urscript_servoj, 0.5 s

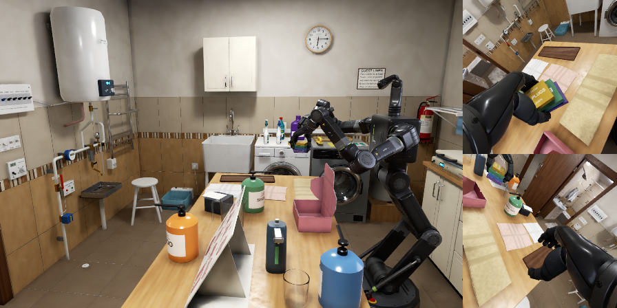R joints 66 57 -34 119 78 -78 18, 450 -203 1212, 21 15 -97, 79 55 26, 64, tips 15 7 124, 21 87 125, 4 86 125, -12 88 121, -27 89 109. L joints 66 32 -24 90 67 -100 3, 533 200 1183, -6 -11 -99, -82 57 -2, 52, tips 15 -12 125, 21 -79 125, 3 -79 125, -12 -79 122, -28 -76 109. Torso joints 373. Base. Camera 764 1859 1537, 9 -97 -23, -100 -9 -1
servoj([1.1462, 1.0033, -0.5937, 2.0842, 1.3594, -1.3534, 0.3191]) # right
rq_move(84) # right
set_thumb([0.015, 0.007, 0.124]) # right
set_index([0.021, 0.087, 0.125]) # right
set_middle([0.004, 0.086, 0.125]) # right
set_ring([-0.012, 0.088, 0.121]) # right
set_little([-0.027, 0.089, 0.109]) # right
servoj([1.1521, 0.5530, -0.4198, 1.5672, 1.1617, -1.7458, 0.0463]) # left
rq_move(117) # left
set_thumb([0.015, -0.012, 0.125]) # left
set_index([0.021, -0.079, 0.125]) # left
set_middle([0.003, -0.079, 0.125]) # left
set_ring([-0.012, -0.079, 0.122]) # left
set_little([-0.028, -0.076, 0.109]) # left
set_torso([0.373])
set_base([0.000, 0.000, 0.0000])

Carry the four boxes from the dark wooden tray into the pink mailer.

servoj([1.1469, 1.0032, -0.5937, 2.0862, 1.3593, -1.3542, 0.3209]) # right
set_ring([-0.012, 0.087, 0.121]) # right
set_little([-0.028, 0.089, 0.109]) # right
servoj([1.1521, 0.5540, -0.4189, 1.5689, 1.1628, -1.7467, 0.0470]) # left
rq_move(157) # left
set_thumb([0.017, -0.037, 0.121]) # left
set_index([0.020, -0.066, 0.124]) # left
set_middle([0.003, -0.072, 0.123]) # left
set_ring([-0.013, -0.075, 0.121]) # left
set_base([0.001, 0.033, 0.0000])
